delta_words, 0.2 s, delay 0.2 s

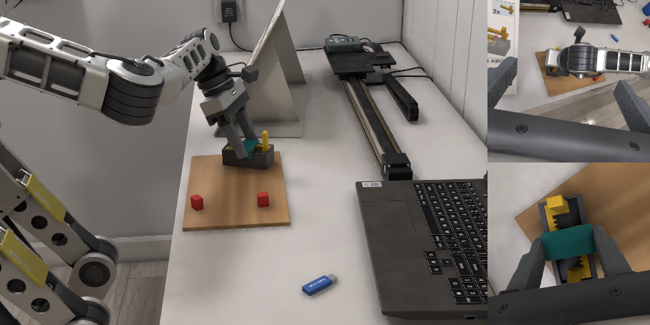R -24 539 1183, 37 92 -14, -35 0 -94, 52. L -168 232 1326, 63 59 -51, -47 -24 -85, 110. Base. Camera 1324, -2 44 90, 100 5 0

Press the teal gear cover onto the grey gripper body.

R right 0 open 15 L right 0 B500500500
